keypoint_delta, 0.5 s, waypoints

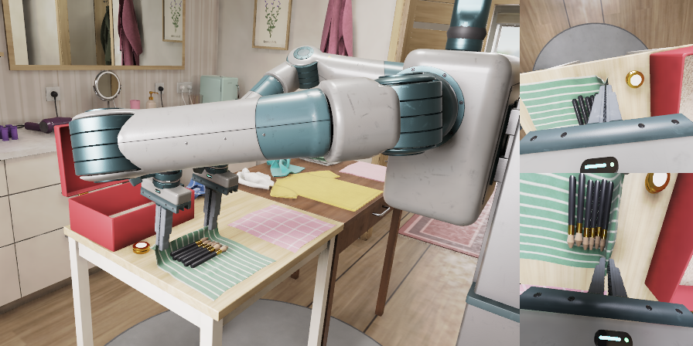R -109 490 1058, -7 100 5, -80 -9 59, 7. L -213 488 919, -8 100 6, -80 -10 60, 2. Base. Camera 534, 2 30 95, 100 -7 0

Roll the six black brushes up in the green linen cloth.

R534486475469497523477492517 L534486475476493517469497523 B500500500
